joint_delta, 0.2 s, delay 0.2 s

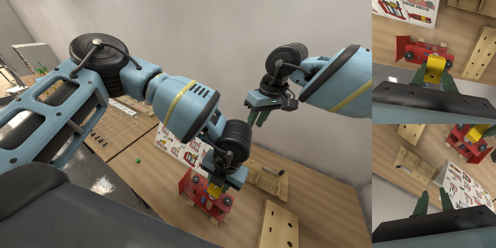R joints 114 22 -84 80 -84 100 -152, 529 -101 327, 1 1 -100, -51 86 1, 28. L joints 126 8 -111 113 -77 66 81, 334 -15 209, -1 -1 -100, -30 -95 1, 37. Torso joints 485. Base. Camera 136 26 616, 72 24 -65, 31 -95 0

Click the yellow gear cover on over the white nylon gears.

L493499492502489494504490 B500500500
